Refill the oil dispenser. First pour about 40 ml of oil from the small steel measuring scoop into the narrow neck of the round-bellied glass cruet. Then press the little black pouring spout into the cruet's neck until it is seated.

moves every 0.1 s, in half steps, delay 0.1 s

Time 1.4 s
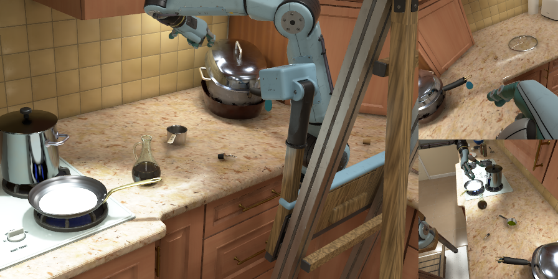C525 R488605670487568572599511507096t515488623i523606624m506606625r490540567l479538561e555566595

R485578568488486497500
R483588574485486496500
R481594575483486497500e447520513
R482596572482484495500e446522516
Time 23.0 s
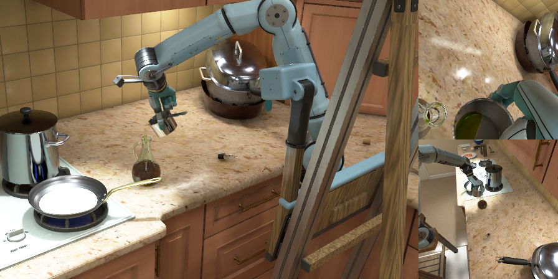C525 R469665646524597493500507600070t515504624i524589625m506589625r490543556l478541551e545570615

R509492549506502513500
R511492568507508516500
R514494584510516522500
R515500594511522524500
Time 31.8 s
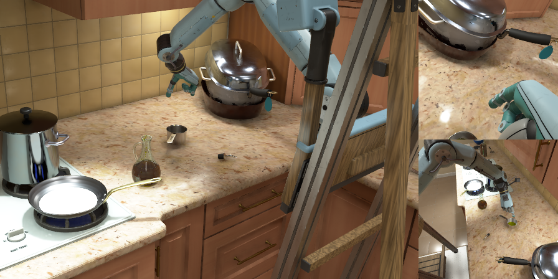C525 R480670725477594524586508551054t515500625i515595626m506544574r490540566l478539560e535560662

R567512454503462488500t500510500i500490500
R571518452503460488500t500509500i500490500
R570526451505460487500t500502500i500498500
R568530451505460487500t500498500i500501500
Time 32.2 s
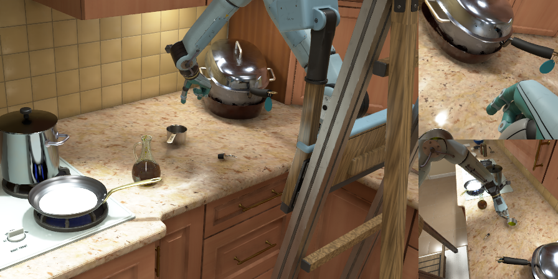C525 R492672717479596521573501568036t515512625i515583626m506544574r490540566l478539560e540552657

R566534452507460486500t500500499i500498500
R567536454508460488500t500505500i500493500
R565540455508460488500t500509500i500490500
R563542456508460488500t500510500i500489500
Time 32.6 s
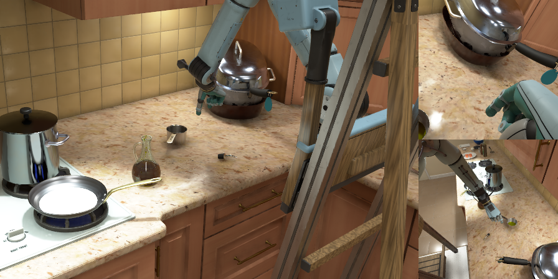C525 R504679709482596520553492584033t515513624i515580626m506544574r490540566l478539560e541548654

R561546456508460490500t500511500i500494500
R560550457508460490500t500505500i500494500
R557554461511460491500t500503500i500495500
R552560465512460492500i500497499
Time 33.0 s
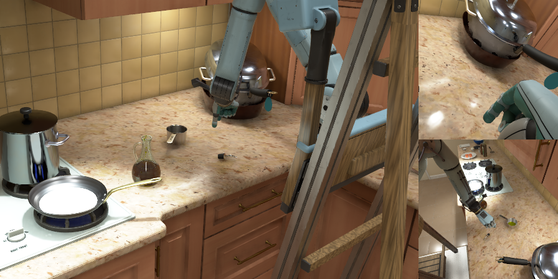C525 R515687701484597520530485594017t515525625i515570626m506544574r490540566l478539560e540551656

R547564468510464493500t500506499i500493498m500500499r500500499l501500499
R537562474507470497500t500502500i500499500m500500501r501500500l501500500
R527556481505478498500t500503500i500498500m500500501r501500500
R517544488504486498500t499499500i499502500m500500501r500500501
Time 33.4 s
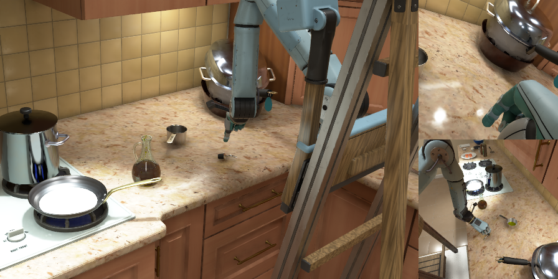C525 R523698696484596523507478597010t515529624i516564625m506544574r490540566l479539559e536561665

R510530493i499501500r499500500
Rt500499500
R502504499
hold
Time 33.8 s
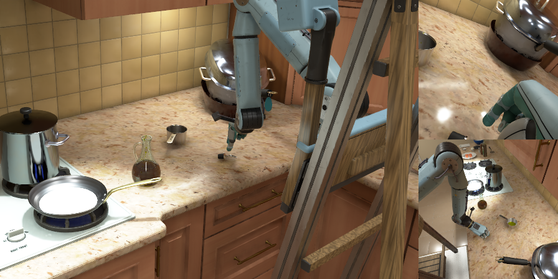C525 R525705694483596523501477597011t515528624i515566625m506544575r490540566l479539560e533569670

hold
hold
R503498492500506500500
R507502486500512500500t500502500i500499500
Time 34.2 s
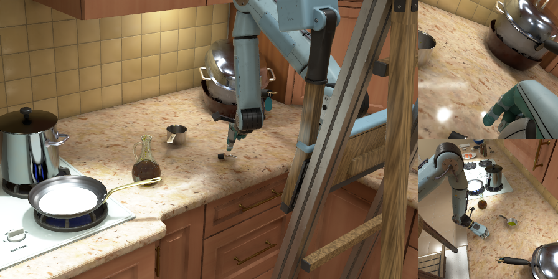C525 R525705694483596523501477597012t515528624i515566625m506544575r490540566l479539560e533569670

R506508480500518500500t500504499i500496499m500500499l500500499
R506516480500522500500t500501500i500499500m500500499l500501500
R500528491500520500500m499500500
R496536502m500500501
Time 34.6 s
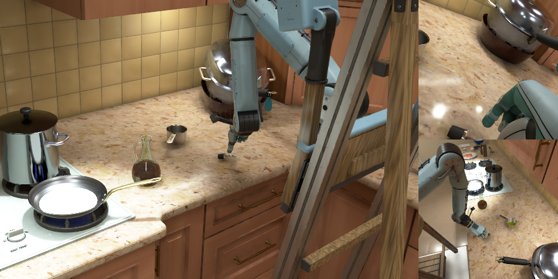C525 R526707692485596525511477597008t515530624i515563625m506543574r490540566l479539559e530571669

R493538508500506500500
R494532507l500499500
R498524505
R499516503
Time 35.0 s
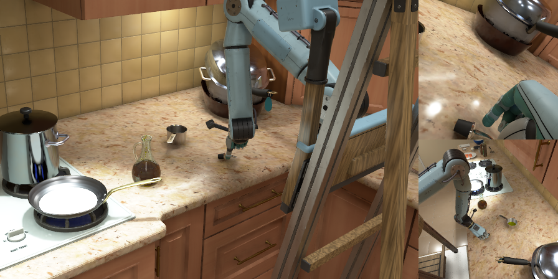C525 R526713693487596526516477596010t515529624i515564625m506543575r490540566l479539560e527578670

hold
R500502500
hold
Rt500503500i500497500
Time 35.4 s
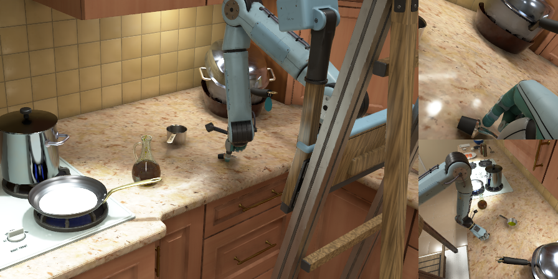C525 R525715693487596526516477596010t515529624i515564625m506543575r490540566l478539560e526581671

Rt500505500i500495500
hold
Rt500504500i501495500
Rt500504500i501495500
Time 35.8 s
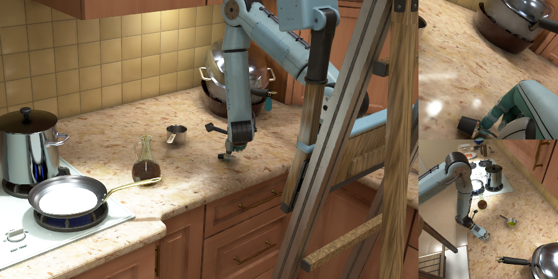C525 R525715693487596526516477596004t515533624i515560625m506543575r490540566l478539560e526581671

Rt500504500i501495500
Rt500504500i500495500
Rt500501500i500498500
Rt501505498i501494498m500500498r500500499l501501499
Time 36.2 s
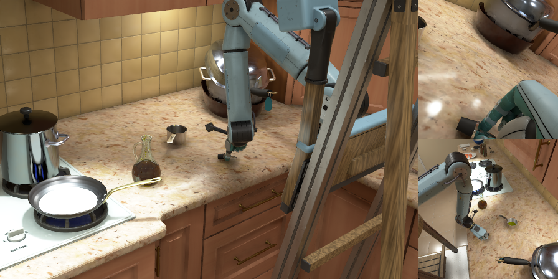C525 R525715693487596526516477596000t515536625i516556626m506543575r490540566l478539560e526581671

Rt501507498i502493497m500500497r500500497l501500497
Rt500509497i501492497m500500497l501500497
Rm500500497r500500497l501500497
Rt501508498m500500497r500500497l501500497
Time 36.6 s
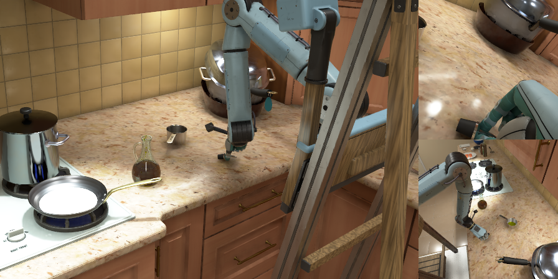C525 R525715693487596526516477596000t515537624i517555625m506544572r490540564l479539557e526581671

Rm500500497
Rm500500497r500500497l500500498
hold
R498492496m500500497r500501498l500501499
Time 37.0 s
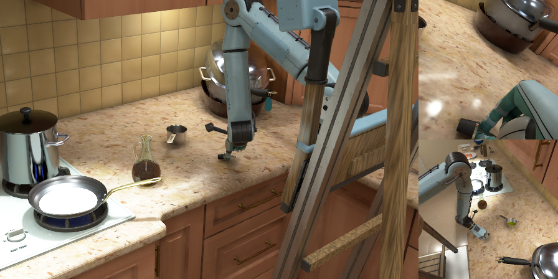C525 R525715693487596526516477596000t515538624i516555626m506544568r490540560l479539554e526581671

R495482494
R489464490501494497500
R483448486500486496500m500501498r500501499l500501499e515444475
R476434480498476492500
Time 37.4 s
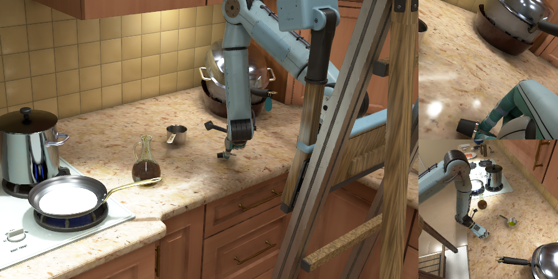C525 R524713693487596526515476596000t515538624i516555626m507544566r490540559l479540553e526578670

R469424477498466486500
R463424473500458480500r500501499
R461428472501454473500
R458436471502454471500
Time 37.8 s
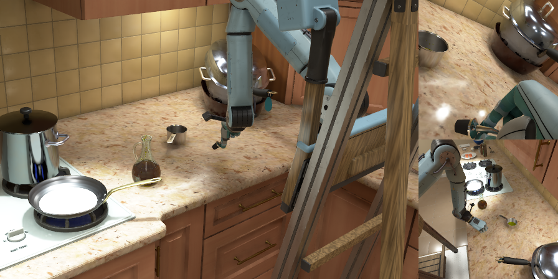C525 R519701689490597523495477597000t515540624i517552625m507545564r490541558l478541552e530563661

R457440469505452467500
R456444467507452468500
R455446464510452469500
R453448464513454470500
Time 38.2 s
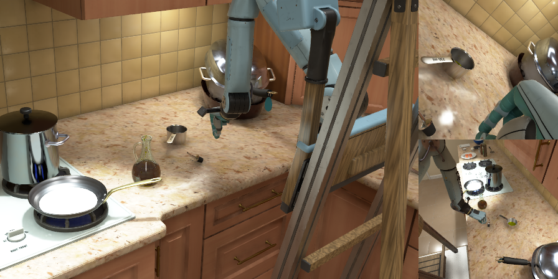C525 R512690684503597524463479590000t515541624i517552625m507545564r490542557l478541552e533551648

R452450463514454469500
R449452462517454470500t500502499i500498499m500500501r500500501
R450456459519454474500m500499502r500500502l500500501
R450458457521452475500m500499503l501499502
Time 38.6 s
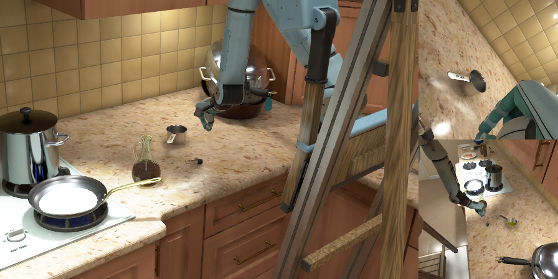C525 R503681678513593534435481574000t515540624i517552625m507545564r490542558l478541552e534544636

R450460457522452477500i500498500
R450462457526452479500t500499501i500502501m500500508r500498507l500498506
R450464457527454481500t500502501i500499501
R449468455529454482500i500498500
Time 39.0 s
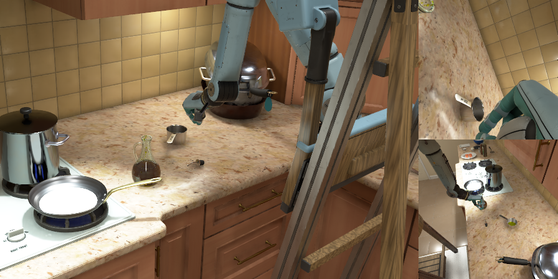C525 R494673671513585551414484548000t515540624i516553625m507544569r490541561l479539555e534540626

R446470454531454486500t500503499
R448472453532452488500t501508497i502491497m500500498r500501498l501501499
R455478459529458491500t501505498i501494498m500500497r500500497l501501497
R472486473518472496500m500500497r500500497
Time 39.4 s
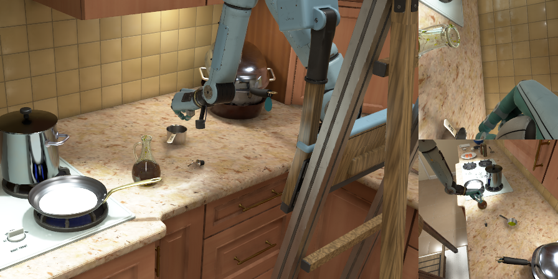C525 R484668664504573569403488519000t515541624i517552626m507544573r490540565l478539559e533539619

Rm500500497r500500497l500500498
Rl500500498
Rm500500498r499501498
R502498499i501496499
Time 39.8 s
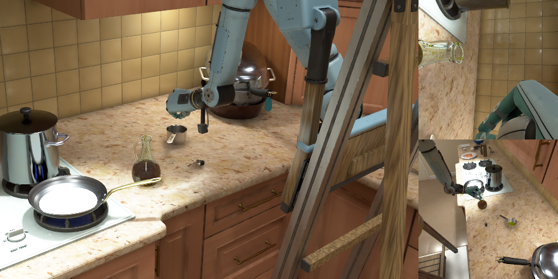C525 R480666661497567574401488506000t515541624i517552625m507544569r490540562l479540556e532540617

R503496501497496499500t500502499i500499499m500500501r500500501l500500501
R506494504495488498500t500500499i500501500m500500504r500500502l500500502
R512496508489478496500t500495500i499506500m500500505r500501504
R518500511486468493500t500498500i500503500m500500504r500501503l500500502
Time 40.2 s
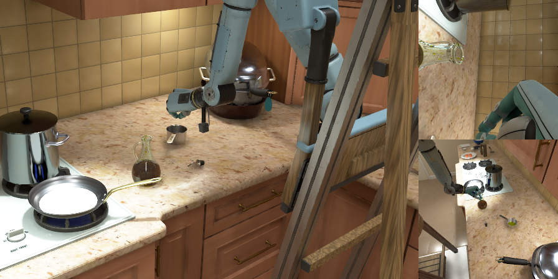C525 R480665661495568573401489503000t515540624i516553626m507544570r490541562l478540556e533539618

R524508513481458491500t500495500i499505500r500500502
R525514515477450488500t500498500i500502500r500499501l500500502
R525520515476446487500t500495500i499505500r500499501
R522524514477444484500t500498501i500502500r500499501l501500501
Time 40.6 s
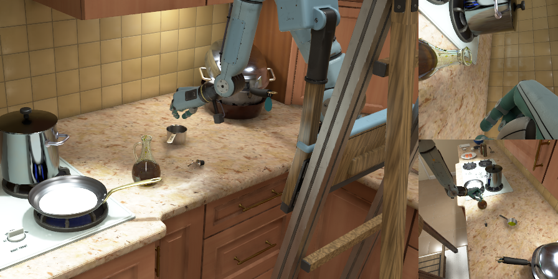C525 R482666662484574565401493485000t515536624i516557626m507544574r490541565l478540558e542536628

R520528515479444483500t500496501i499504500
R520530515480446481500t500498500
R517530514484448479500t500497500i499504500
R515526513486450480500t500501500i500501500e549528592
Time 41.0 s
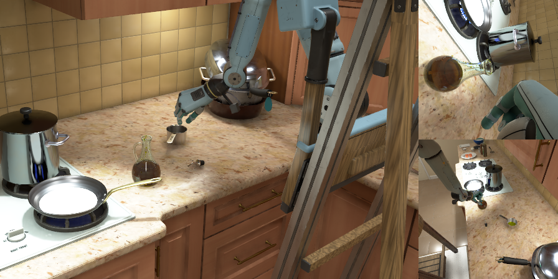C525 R486672664472585545414498450005t515532625i515561625m507544574r490540566l479540559e551537644

R512524512488452479500t501498500i500502500e532530575
R511524515491454480500e504528547
R509526511493454479500t500498500e472528520
R511530510494452477500t500498500i500502500
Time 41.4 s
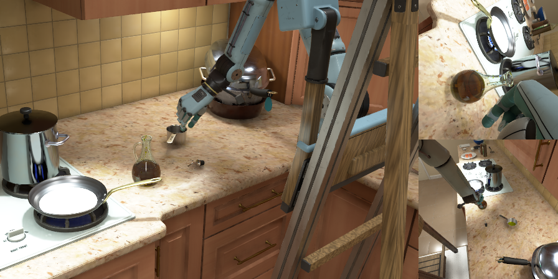C525 R488677666472591530432504426008t515530624i515563625m507544574r490540566l479540559e556542657

R510532508495448474500
R511534510497446470500
R510532508499444470500t500499500
R510532508502444471500
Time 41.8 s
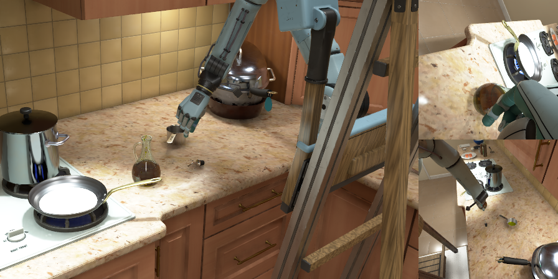C525 R490683668479596519459509409011t515529625i515565625m507544574r490540566l479540559e546548657

R510532508505446472500
R508534507507446473500
R507534506510446473500e416542457
R507534506513446474500e407544437
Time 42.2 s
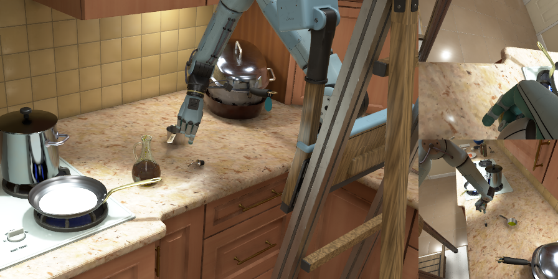C525 R492689670490598516494515401011t515528624i515565625m507544574r490540566l479540559e533555654

R504534505513446476500e403548423
R504534505514448478500e409548416
R504536505515450480500e418550417
R504534505515458484500e431548426
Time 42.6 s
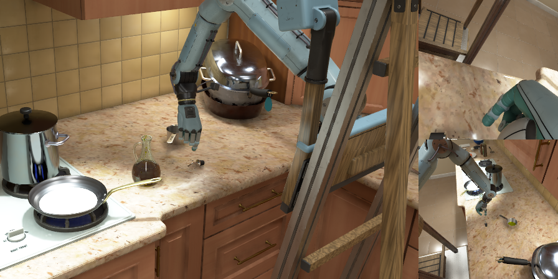C525 R493696671499598521529520407011t515528624i515565625m507544574r490540566l479540559e517563642

R504532505512468488500e446542439
R504524505507482492500e461534458
R503516503505490496500e475524474
R503508501e487514486
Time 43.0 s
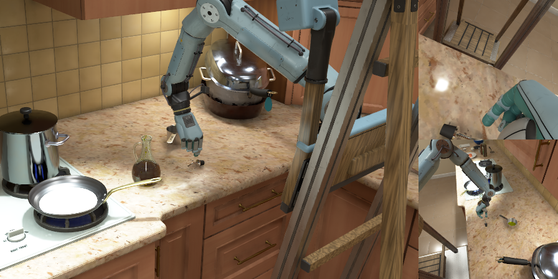C525 R494702672502596528550523417011t515528624i515565625m507544574r490540566l479540559e506571631

hold
hold
hold
R501504502t500501500
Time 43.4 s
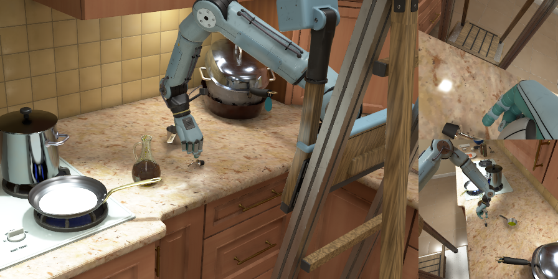C525 R494703673502596529552524418011t515528624i515565625m507544574r490540566l479540559e505572630

R502512505e489516496
R507526510i500499500e481530491
R508534512500498500500e474540487
R508540512e473546488
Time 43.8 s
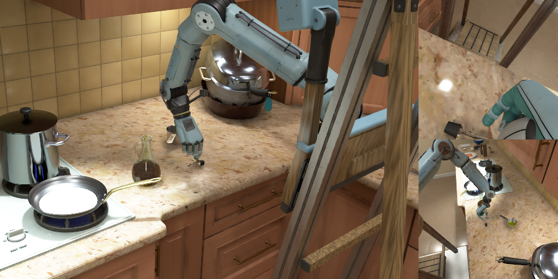C525 R494705674502596529552524418010t515529624i515565625m507544574r490540566l479540559e503575629

R506538513e474544487
R507532510e480538494
R504526505
R503518503
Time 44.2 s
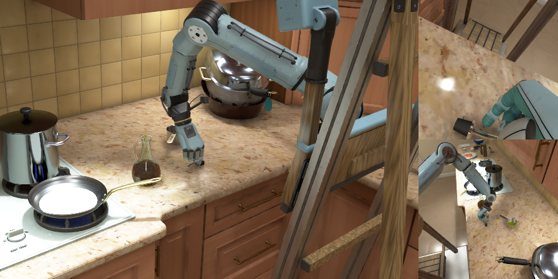C525 R495713676502596529553524418010t515529624i516564625m507544574r490540566l479540559e499583627

R503514501
hold
hold
hold
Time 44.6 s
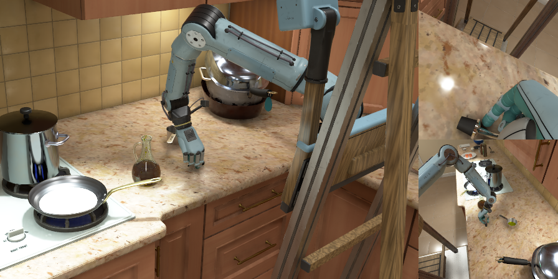C525 R496716676502596529553524418010t515529624i516564625m507544574r490540566l479540559e498586628

Rt500504500i500497500
Rt500505500i500495500
Rt500505500i500495500
Rt500505500i501495500
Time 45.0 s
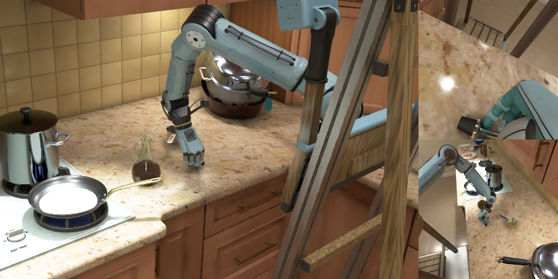C525 R496716676502596529553524418006t515532625i516562626m507544574r490540566l479540559e498586628

Rt500505500i501495500
Rt500505500i501495500
Rt499505500i500495500
Rt500503499i500497499
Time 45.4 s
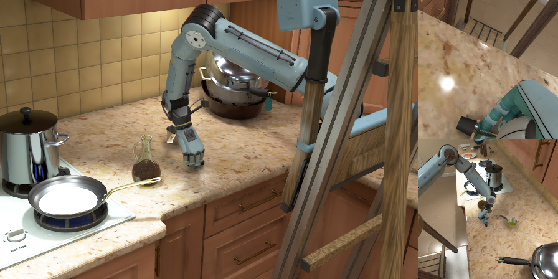C525 R496716676502596529553524418000t515537625i516557626m507544574r490540566l479540559e498586628

Rt501507497i501492497m500500497r500501498l500500498
Rr500500497
Rt501509497i501491497m500500497r500500497l500500497
Rm500500497r500500497
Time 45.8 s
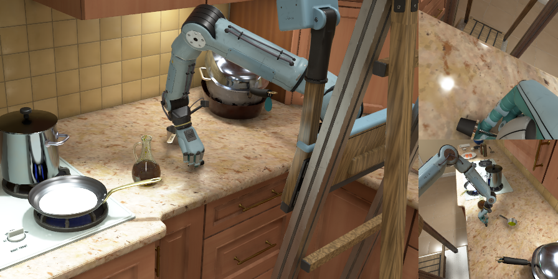C525 R496716676502596529553524418000t515538624i516555626m507544572r490540564l479540558e498586628

Rm500500497r500500497l501501498
Rt501508498m500500497r500500497l501501498
hold
Rm500500497r500501498l500500498
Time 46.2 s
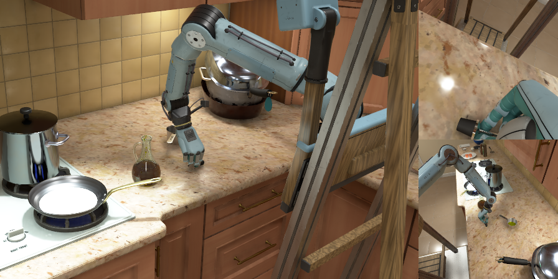C525 R496716676502596529553524418000t515538624i516555626m507544568r490540561l479540555e498586628

R500492500
R499482498
R496464495497504503500m500500498r499501499l500501499
R491446491494508507500
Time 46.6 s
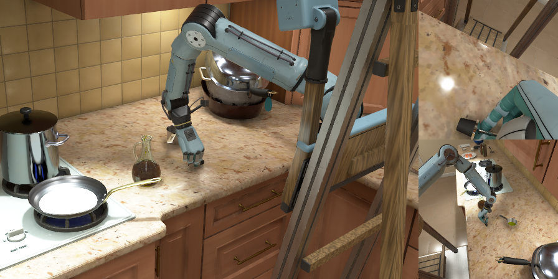C525 R495715676502596529553524418000t515538624i516555626m507544566r490541559l479540553e498585628

R491432489491514513500
R488426488486516517500
R487426486482520524500
R487430486479520527500
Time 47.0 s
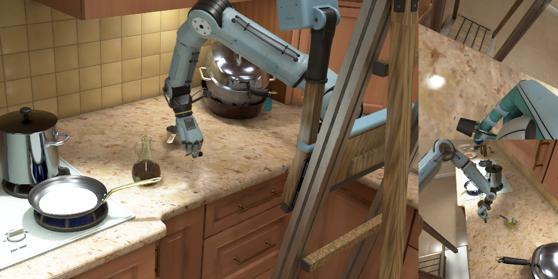C525 R493704675497597524545523414000t515538624i516555626m507544564r490542558l478542552e503575629

R485436487479520531500
R484440485479520531500
R484442483480520533500
R482444480482520532500
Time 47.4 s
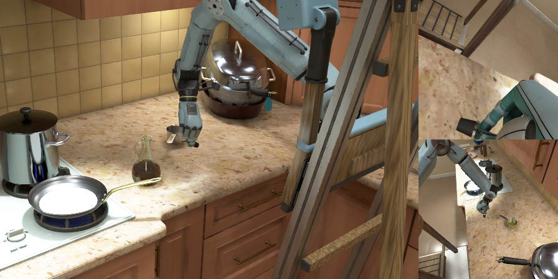C525 R490693672482597513530518406000t515538624i516555626m507544564r490542558l478542552e512564635

R482444480483520534500
R481446478484520536500
R478448477486520537500
R475450474488520536500
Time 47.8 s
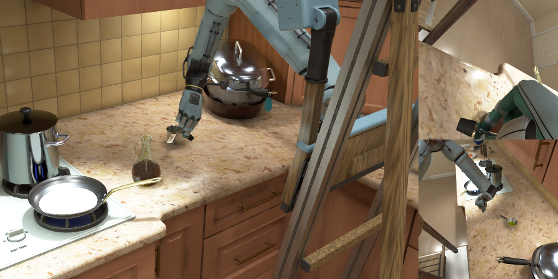C525 R485683668463593506515513402000t515538624i516555626m507544564r490542558l478542552e522555639

R474452472488520536500
R473454470489518538500
R473458470491518537500
R470460468493520538500
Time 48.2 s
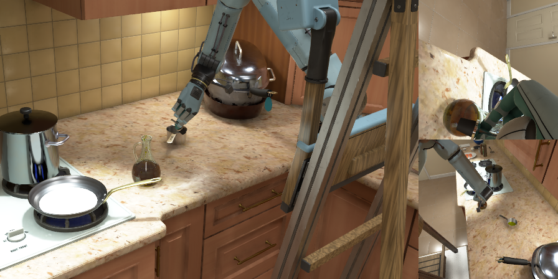C525 R480674663444582506500507400000t515538624i516555626m507544564r490542558l478542552e531549642

R466464465493520538500
R465466463496520539500
R463472462496520539500
R462478460498520538500
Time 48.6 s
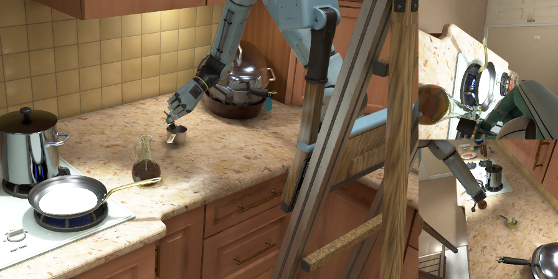C525 R473667658427567511487502401000t515538624i516555626m507544564r490542558l478542552e536545642

R459486459500518538500
R456496456501518535500
R457506458501516530500
R460514461502512523500
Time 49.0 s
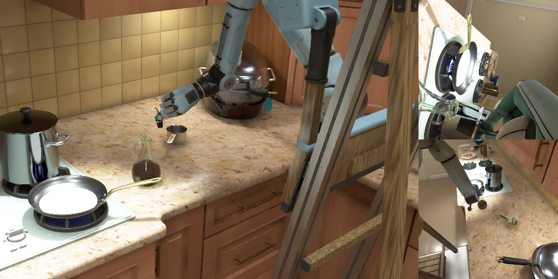C525 R465663651415549520476496403000t515538624i516555626m507544564r490542558l478542552e534547643

R468518468501508517500
R477516478
R487510486501502506500
hold
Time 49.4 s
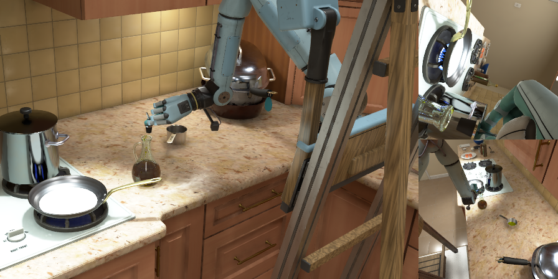C525 R458666646411539525470494405000t515538624i516555626m507544564r490542558l478542552e528552644

R500500496
hold
hold
hold
